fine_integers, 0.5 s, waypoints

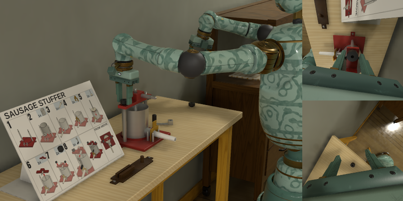R 630 -51 195, 23 13 -96, -39 -90 -21, 71. L 419 598 180, 0 0 -100, 100 8 0, 40. Base. Camera -857 1685 727, 69 -66 -31, -69 -72 0
62974,-5105,19539,-28865,6216,-3014,7126,41901,59781,18040,21264,23111,28,3966,0,0,0

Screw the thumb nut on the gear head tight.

62987,-5113,19530,-28862,6215,-3011,7126,41985,59907,18037,5059,30960,19,3966,3,-14,-1
